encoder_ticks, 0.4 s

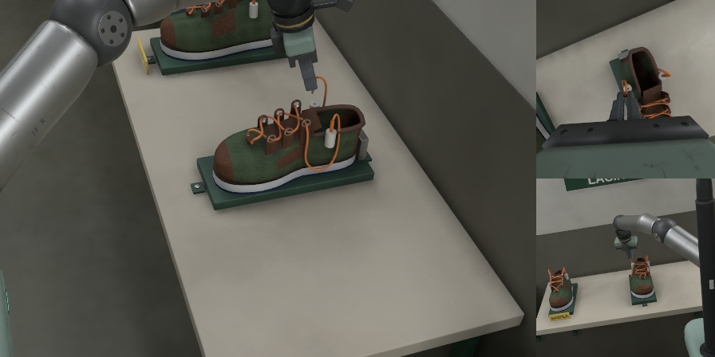R joints -42 62 -22 43 8 66 47, 689 378 175, 27 -8 -96, -28 -96 0, 5. Torso joints 533. Camera 235 -607 932, 27 68 -68, 95 -32 5
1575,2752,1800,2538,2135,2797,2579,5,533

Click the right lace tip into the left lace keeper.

1577,2757,1800,2551,2133,2780,2572,0,533
